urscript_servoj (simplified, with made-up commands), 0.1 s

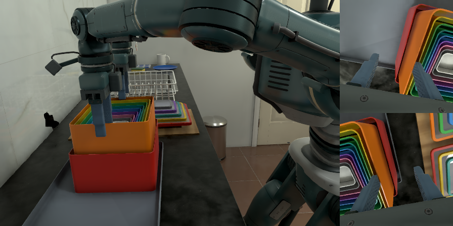R joints 108 33 -100 84 -75 91 51, 518 -159 192, 0 1 -100, -2 -100 -1, 59. L joints 113 23 -109 79 -67 85 49, 525 110 193, 0 -1 -100, -3 -100 1, 59. Torso joints 395. Base. Camera 390 679 415, -1 -94 -33, -100 3 -3
right: servoj([1.8774, 0.5701, -1.7437, 1.4663, -1.3094, 1.5829, 0.8970])
right: rq_move(118)
left: servoj([1.9721, 0.4034, -1.9058, 1.3706, -1.1661, 1.4811, 0.8590])
left: rq_move(119)
set_torso([0.395])
set_base([0.000, 0.000, 0.0000])

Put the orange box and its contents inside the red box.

right: servoj([1.8317, 0.5833, -1.7696, 1.4911, -1.3529, 1.5357, 0.9061])
right: rq_move(121)
left: servoj([1.9405, 0.4080, -1.9538, 1.3975, -1.1925, 1.4168, 0.8701])
left: rq_move(122)
set_base([0.000, 0.000, 0.0001])
